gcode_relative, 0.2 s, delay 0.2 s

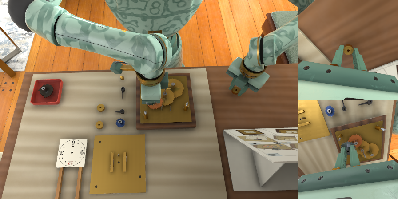R 534 -23 141, -1 -1 -100, -100 -1 1, 11. L 461 280 38, 1 0 -100, 68 73 1, 26. Base. Camera 818 -17 706, -44 -2 -90, 2 100 -3

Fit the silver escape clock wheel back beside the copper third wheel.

T1 G91 G1 X-0.3 Y5.2 Z-11.6 A0.0 B0.0 C0.0 S0.0
T2 G91 G1 X0.0 Y0.0 Z0.0 A0.0 B0.0 C0.0 S0.0
